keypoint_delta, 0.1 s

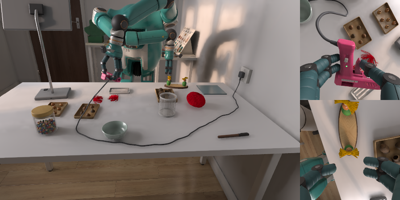R 127 355 1152, 0 100 -1, -5 -1 -100, 49, tips 0 -34 130, 12 32 131, -12 32 131. L -185 275 830, -24 96 -11, -82 -14 55, 37, tips 0 27 146, 12 -27 147, -12 -27 147. Base. Camera 452, 1 43 90, 100 -3 0

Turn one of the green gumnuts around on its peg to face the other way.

R502502496510500503487500498t500500500i500501500m500500500 L500500500513501492487497509t500491498i500506499m500507498 B500500500
